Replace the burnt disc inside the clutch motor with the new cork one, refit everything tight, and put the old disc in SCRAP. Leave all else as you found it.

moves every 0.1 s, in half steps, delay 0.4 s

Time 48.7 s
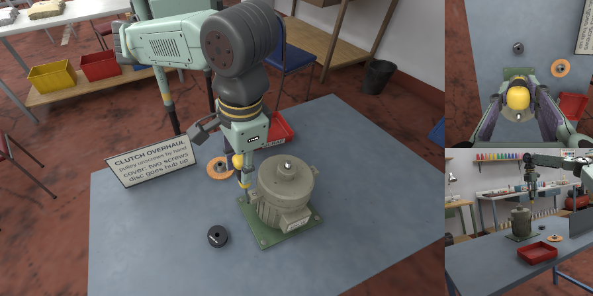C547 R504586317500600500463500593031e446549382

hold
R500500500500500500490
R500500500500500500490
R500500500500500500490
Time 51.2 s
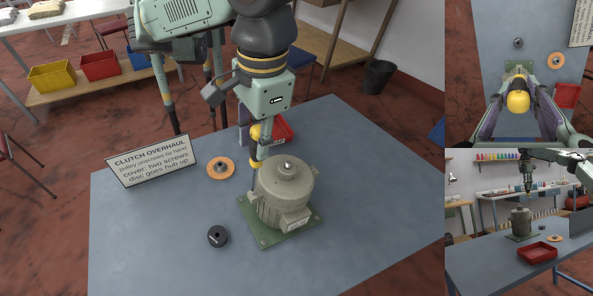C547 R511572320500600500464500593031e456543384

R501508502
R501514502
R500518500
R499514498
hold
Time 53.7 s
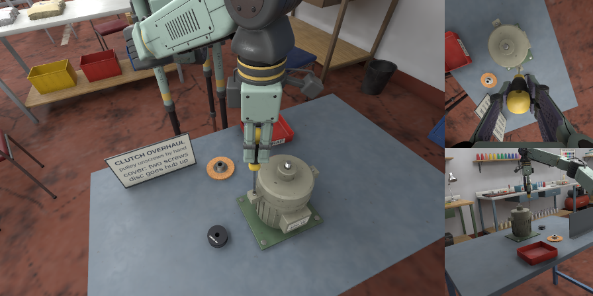C547 R510575320499600500502500400031e454550380

R503506495500382500500
R502506496502384499500
R503506497500386497500
R503506497499394498500
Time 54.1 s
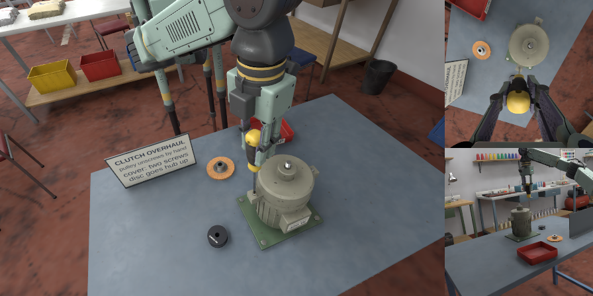C547 R510575320499600500576500435031e454552380

R503506497500414500500
R503498497500454500500
R502492499502494499500
R500490500499534498500
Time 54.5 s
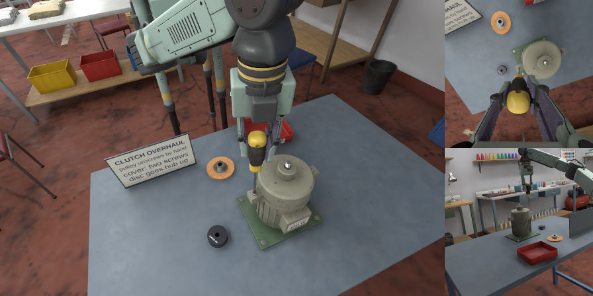C547 R510575319500600500599500511031e455552379

R498494501499562498500
R497498500500588500500
R498500501502606499500
R500500503500614500500
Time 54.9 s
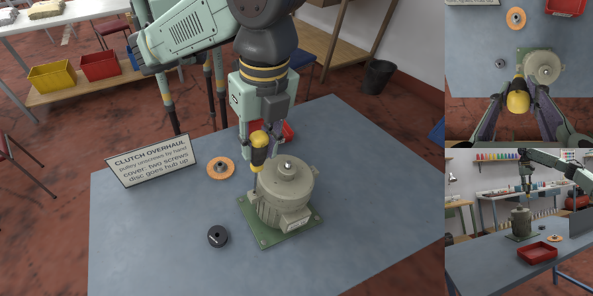C547 R511574319500600500594500533031e456552379

R497500503500616500500
R498498501500616500500
R500498503500614500500
R500500503500614500500
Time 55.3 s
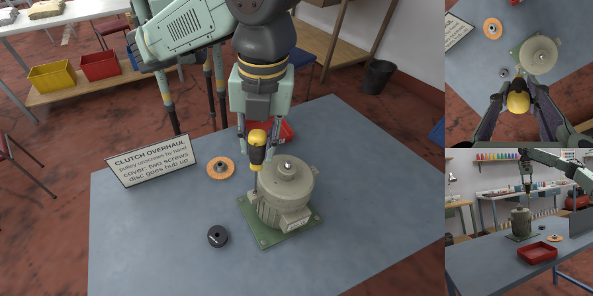C547 R510573319500600500595500469031e456551380

R500500503499618498500
R501500502499618498500
R501498502500618500500
R503500503500616500500
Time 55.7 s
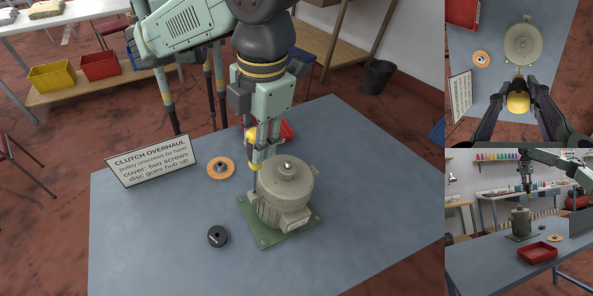C547 R510573320500600500541500409031e455550380

R503500503500614500500
R501500502500614500500
R503498500500618500500
R503498500500616500500
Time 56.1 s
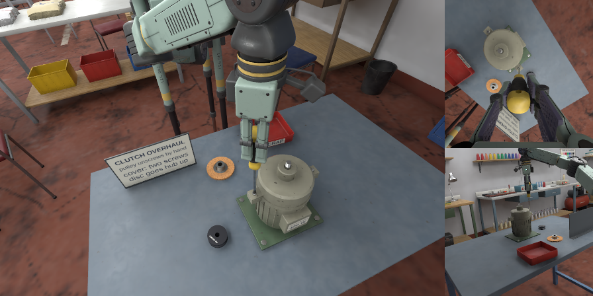C547 R510573320500600500459500409031e454548381

R503498500499616498500
R502500499499618498500
R502500499500616500500
R502500496500616500500
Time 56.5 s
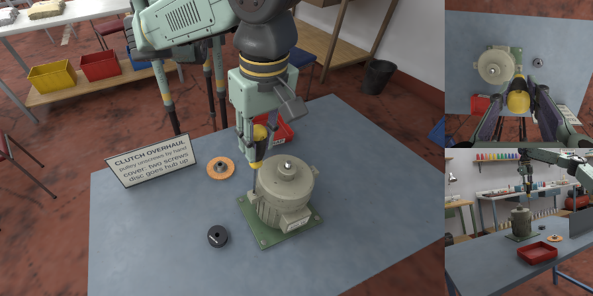C547 R511573321499600500405499468031e454546382

R503498497500612500500
R500500497500600500500
R499500498500582500500
R499508498500546500500
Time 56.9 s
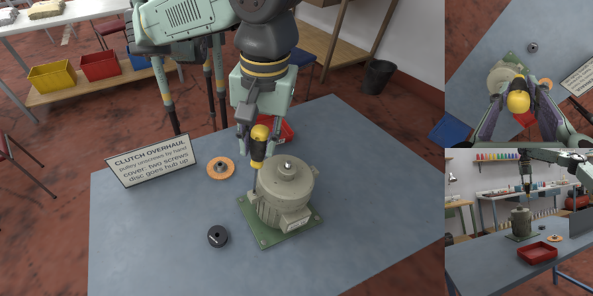C547 R511573320500600500413500549031e455544383

R500514500500518500500
hold
R500506500
R500506500500500500500
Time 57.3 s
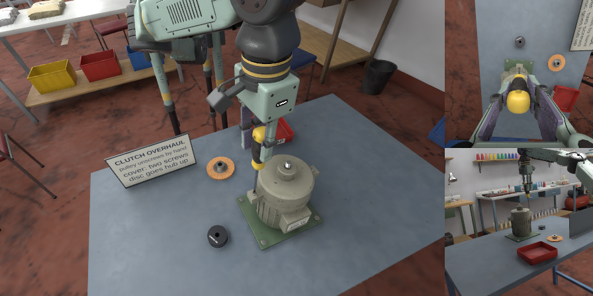C547 R511574320500600500461500592031e456542384

hold
hold
R500506497500466500500
R500506500500430500500
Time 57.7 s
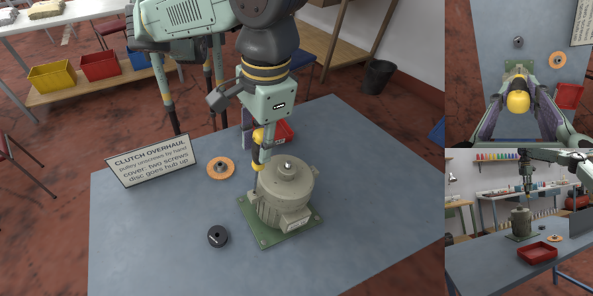C547 R511575320500600500464500593031e455542384

R500506500500404500500
R500506500500392500500
R498506501500384500500
R498506501500380500500
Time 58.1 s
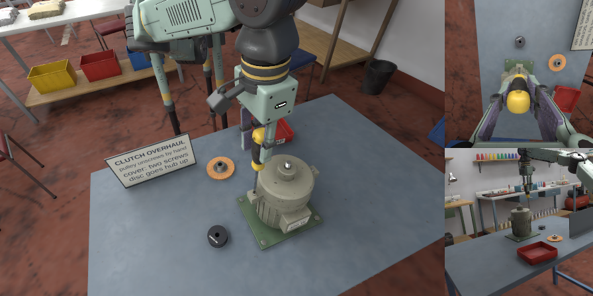C547 R511575320500600500450500587031e455543384

R497506500500382500500
R499506498500380500500
R499506498500382500500
R499506498498380501500
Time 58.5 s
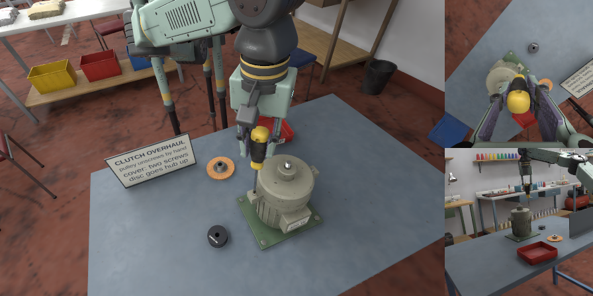C547 R511575321500600500404500529031e454545383

R497506497500382500500
R497506497500382500500
R499506496500380500500
R499506496500380500500
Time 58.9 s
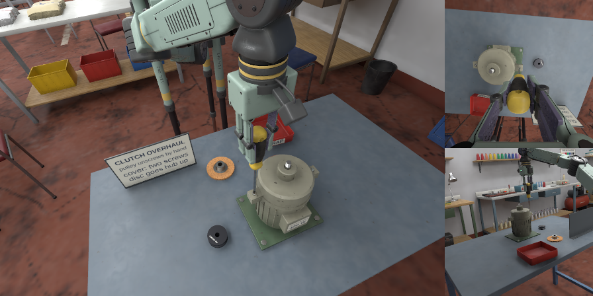C547 R511575321500600500415500448031e454547382

R499506496500380500500
R499506496499380498500
R502506496499382498500
R502506496500380500500
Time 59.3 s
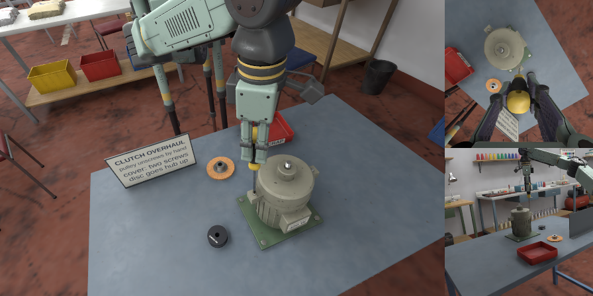C547 R510575320499600500481500402031e454549381

R503506495500382500500
R502506496500380500500
R502506496500382497500
R503506497500384497500
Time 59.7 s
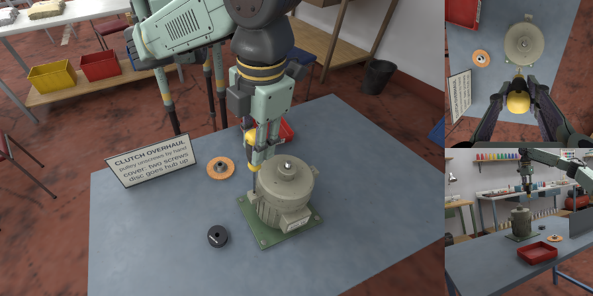C547 R510574320499600500560500420031e454550380

R503506497502398499500
R504506499500414500500
R503498497500454500500
R502492499500492500500
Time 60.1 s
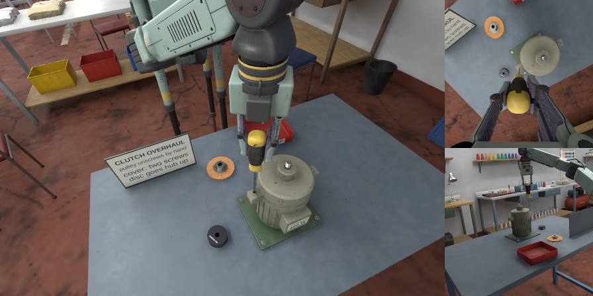C547 R510574319499600500600500491031e455552380

R500490500499532498500
R498494501499562498500
R497498500500588497500
R498500501502604499500
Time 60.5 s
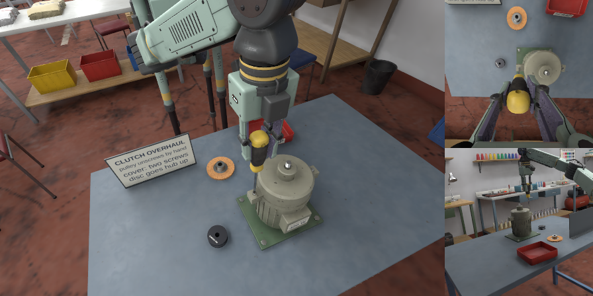C547 R511574319499600500593501537031e456552379

R498500501500612500500
R500498503500616500500
R500498503500616500500
R498500501500616500500
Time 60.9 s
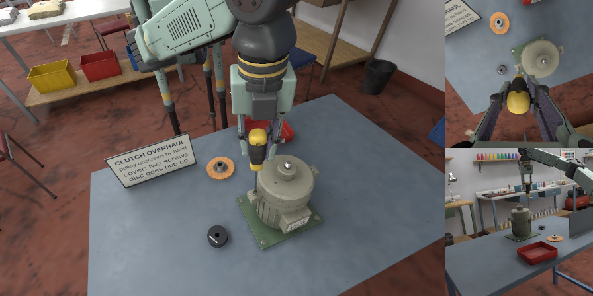C547 R510573319500600500599500489031e456551380

R500500503500618500500
R500500503500616500500
R500500503500616500500
R500498503499616498500
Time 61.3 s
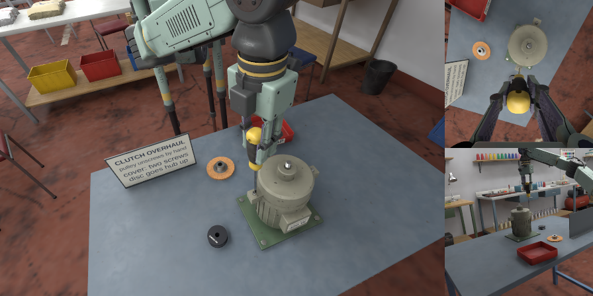C547 R510573320500600500559500419031e455550381

R501498502499618498500
R501500502500614500500
R504500502500616500500
R503500500500618500500
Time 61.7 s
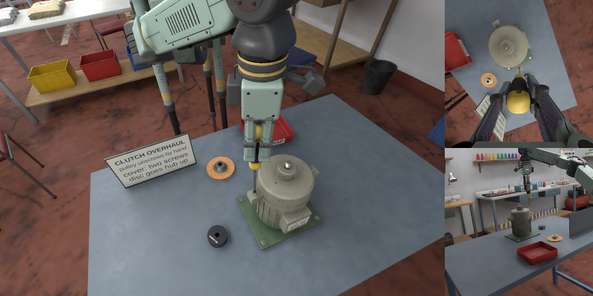C547 R510573320500600500480500402031e455548381

R503498500499616498500
R502500499499618498500
R503500500500618500500
R502498499500614500500
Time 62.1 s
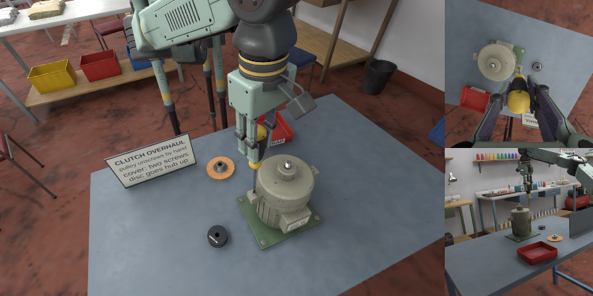C547 R511573320499600500414499449031e454546382

R503498497500616500500
R500500497500614500500
R502500499500598500500
R499500498499580498500
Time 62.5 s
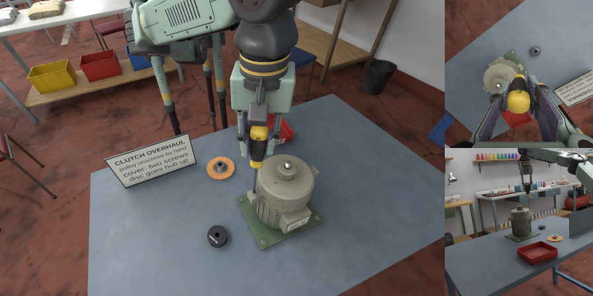C547 R511573320500600500405500530031e454544383

R500508500499546498500
R500514500
R500512500
R502506499500500500500
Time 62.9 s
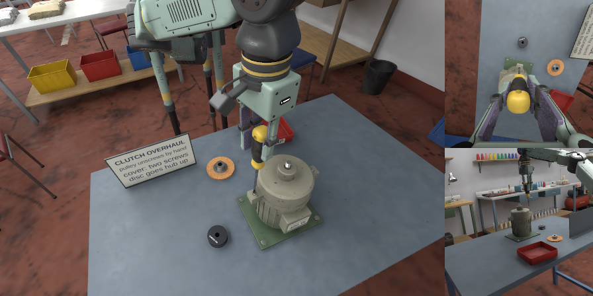C547 R511573320499600500451500587031e456542385

hold
hold
R500506500500466500500
R500506500500432500500
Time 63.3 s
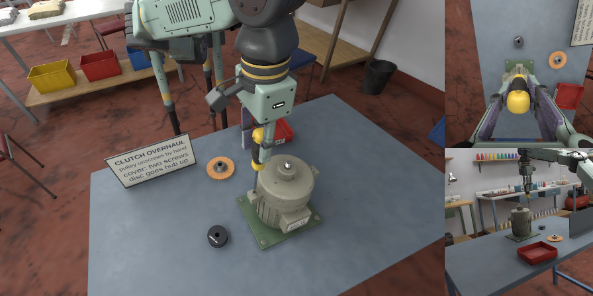C547 R511574320500600499464501593031e455541385

R500506500502404499500
R498506501500390500500
R498506501500384500500
R497506500500382500500
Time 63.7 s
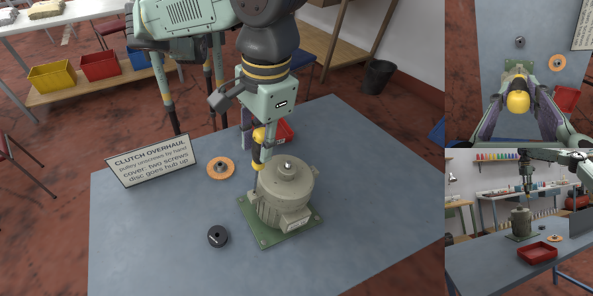C547 R511574320500600499450500587031e455542385

R499506498501384502500
R499506498500380500500
R499506498500380500500
R496506498500382500500
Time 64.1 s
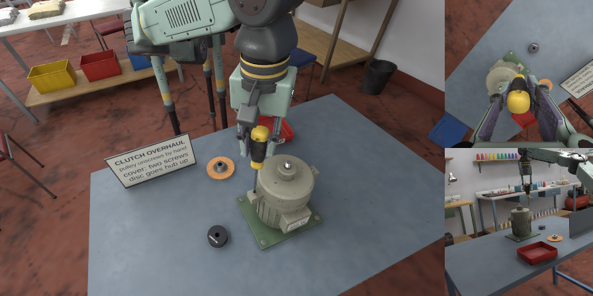C547 R511574321500600500404500529031e454544384

R497506497500382500500
R497506497500384500500
R499506496499382498500
R499506496499380498500
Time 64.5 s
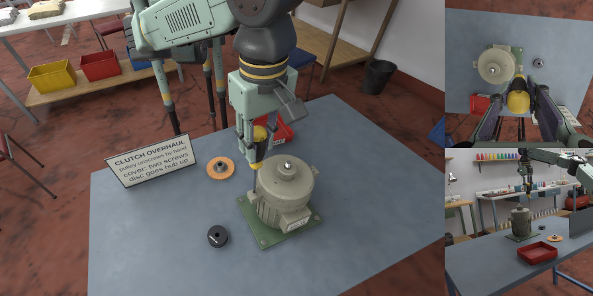C547 R511574321500600500415500447031e454546382

R499506496499382498500
R502506496500384500500
R502506496500382500500
R502506496499382498500
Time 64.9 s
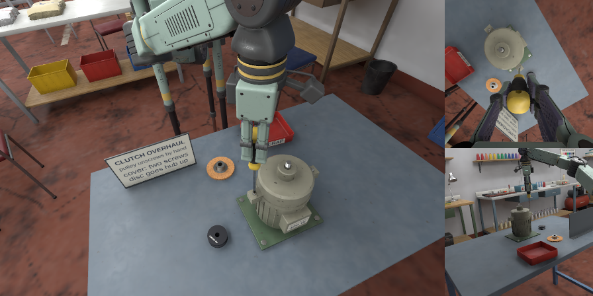C547 R510574320500600500482500402031e454548381

R501506494500380497500
R502506496502382499500
R505506496500380500500
R503506497500386500500
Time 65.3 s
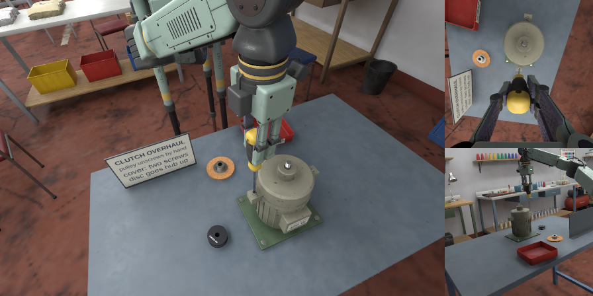C547 R510574320499600500560501420031e455550380

R503506497502396499500
R503506497502414499500
R502498499
R502492499500494500500
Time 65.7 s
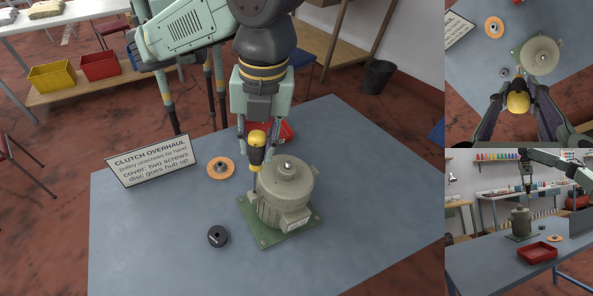C547 R510574320499600499600501492031e455551380

R500490500499532498500
R498494501499562498500
R497498500500588500500
R498500501502604499500
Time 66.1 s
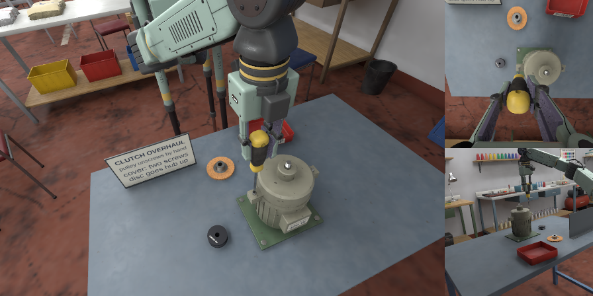C547 R511574319499600500593501537031e456552379

R500500503500614500500
R497498503500616500500
R498498501500614500500
R500500503499616498500
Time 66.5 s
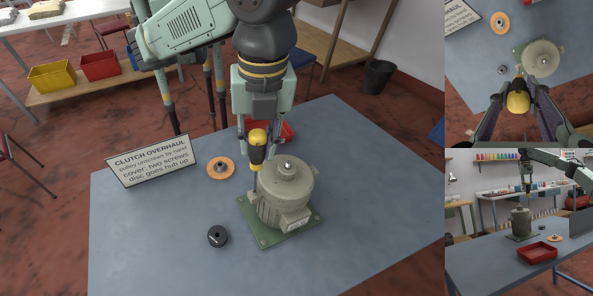C547 R510573319500600500599500489031e456551380

R500500503499616498500
R500500503500618500500
R500500503500616500500
R503500503500616500500
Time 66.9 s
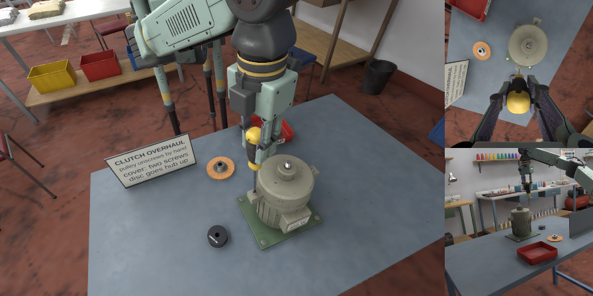C547 R510573320500600500559500419031e455549381

R501498502499616498500
R503498500499616498500
R503500500500614500500
R504500502500616500500
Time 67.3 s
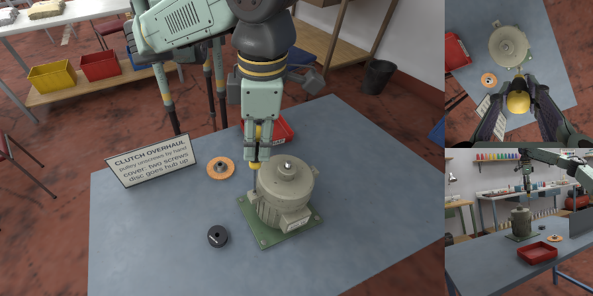C547 R510573320499600500480500402031e454548381

R503500500500616500500
R502500499500616500500
R502498499499616498500
R502498499499618498500
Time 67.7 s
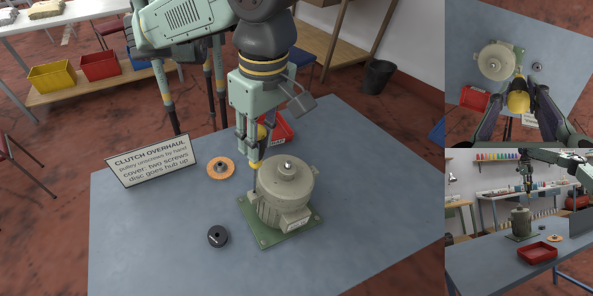C547 R511573320500600500414500449031e454546382

R502498499500616500500
R502500499500616500500
R502500499500600500500
R499500498500582500500
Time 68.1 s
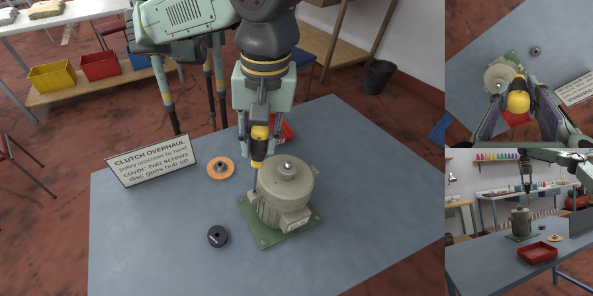C547 R511573320500600499404500529031e455544384

R499508498500546500500
R502514499500516500500
R500512500
hold
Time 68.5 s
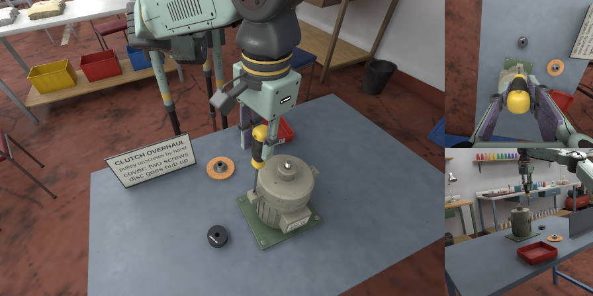C547 R511573320500600500451500587031e456541385

hold
hold
R500506500500468500500
R500506500500432500500
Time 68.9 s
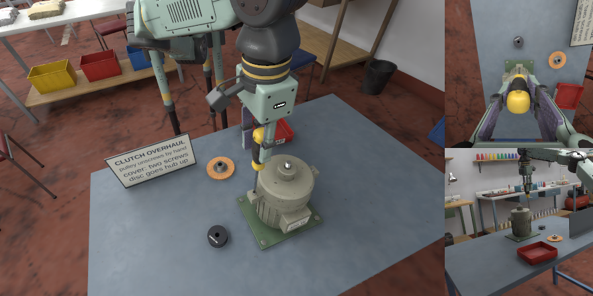C547 R511574320499600499464500593031e456541385

R498506501500404500500
R498506501500390500500
R498506501500382500500
R499506498501380502500
R499506498501380502500
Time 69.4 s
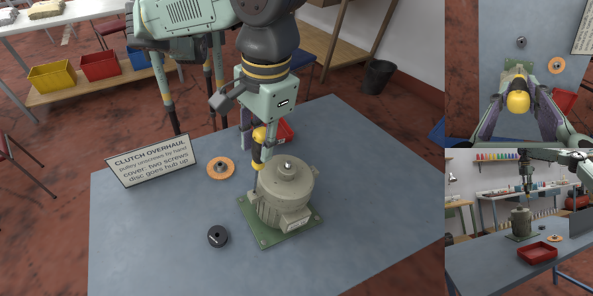C547 R511574320500600499444500583031e455542385

R497506500500382500500
R497506500500382500500
R496506498500380500500
R497506497500384500500
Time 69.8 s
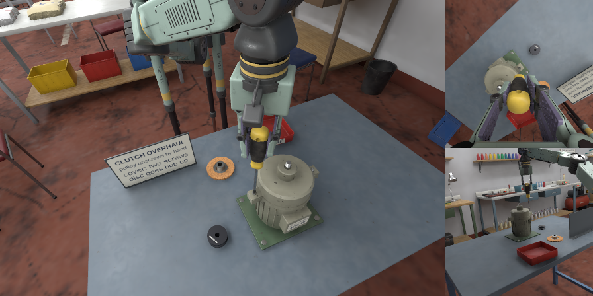C547 R511574321500600500402500518031e454544383

R497506497500384500500
R499506496500382500500
R499506496500382500500
R500506497499380498500
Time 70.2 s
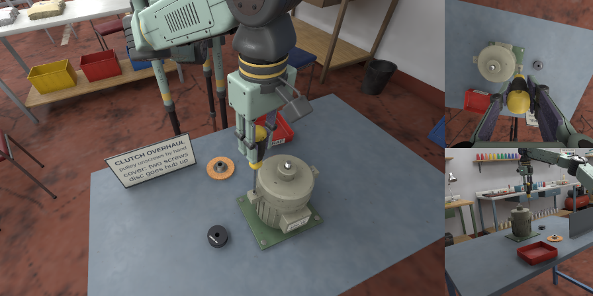C547 R511574321500600500421500439031e454547382

R500506497499380498500
R501506494500382500500
R503506495500380500500
R502506496500380500500
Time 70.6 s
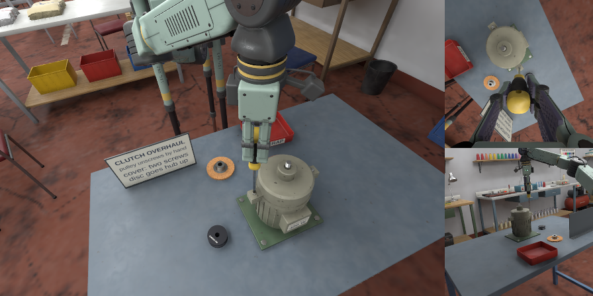C547 R510574320499600500491500400031e454549381

R502506496500382497500
R502506496502380499500
R505506496502382499500
R504506499500394500500
